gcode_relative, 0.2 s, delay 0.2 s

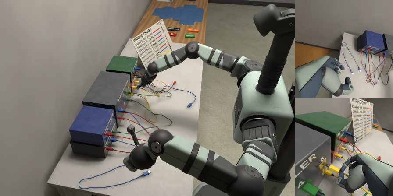R 667 -340 906, 51 18 -84, -4 -97 -24, 0, tips 14 30 91, 17 44 92, 6 37 53, -8 36 47. L 478 316 1151, -11 -84 -52, -64 -35 69, 15, tips 14 -20 90, 14 -58 92, 5 -36 63, -8 -34 55. Base. Camera 314 839 1867, 18 -74 -65, -97 -23 -1

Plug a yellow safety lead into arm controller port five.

T1 G91 G1 X6.6 Y0.6 Z-0.5
T1 M100 (thumb) 0.8 7.9 -5.0
T1 M100 (index) 0.9 -7.4 -5.4
T1 M100 (middle) 0.0 -0.1 1.0
T2 G91 G1 X0.0 Y0.0 Z0.0 A0.0 B0.0 C0.0 S14.1
